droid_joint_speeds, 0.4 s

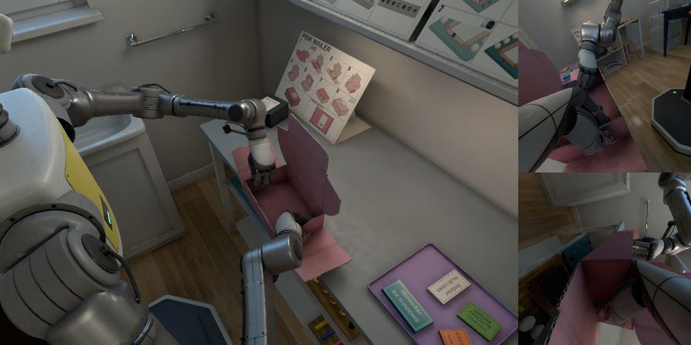R joints 16 41 -53 116 12 -37 -30, 564 -111 823, 73 -2 -69, 4 100 0, 0, tips 17 41 133, 24 54 135, 4 54 135, -11 53 132. L joints 41 42 -48 102 89 -73 -38, 537 115 847, -19 2 -98, 6 100 1, 0, tips 17 -39 133, 24 -51 133, 6 -53 134, -12 -55 132. Torso joints 772. Base. Camera 212 -546 1637, 32 63 -71, 86 -51 -7

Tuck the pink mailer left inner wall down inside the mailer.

[-0.20, -0.19, 0.12, -0.04, -0.40, 0.01, 0.01, 1.00, 0.000, 0.000, 0.002, 0.000, 0.000, 0.000, 0.000, 0.000, 0.000, 0.000, 0.000, 0.000, 0.00, 0.00, 0.00, -0.01, 0.00, 0.00, 0.00, 1.00, 0.000, 0.000, 0.000, 0.000, 0.003, -0.002, -0.002, 0.003, -0.004, 0.000, 0.000, 0.000, 0.000, 0.000, 0.000, 0.000]
